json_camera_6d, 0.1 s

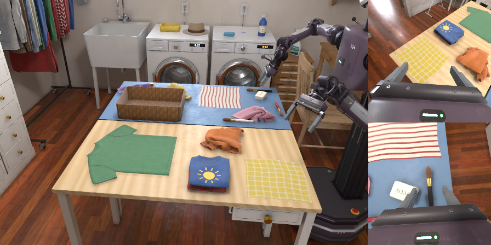R 502 -265 1997, -47 73 49, 10 -51 85, 66. L 478 3 1285, -58 81 1, -58 -42 69, 110. Base. Camera 870, 0 -86 -51
{"right": {"position": [0.502, -0.265, 1.997], "rotation": [-0.878, -0.450, -0.164, 0.102, -0.509, 0.855], "gripper": 0.066}, "left": {"position": [0.478, 0.003, 1.285], "rotation": [-0.570, -0.397, -0.720, -0.582, -0.423, 0.694], "gripper": 0.110}, "base": [0.000, 0.000, 0.000]}

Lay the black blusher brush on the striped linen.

{"right": {"position": [0.502, -0.251, 2.006], "rotation": [-0.877, -0.451, -0.164, 0.102, -0.509, 0.855], "gripper": 0.038}, "left": {"position": [0.479, 0.003, 1.285], "rotation": [-0.570, -0.397, -0.719, -0.582, -0.422, 0.695], "gripper": 0.110}, "base": [0.000, 0.000, 0.000]}
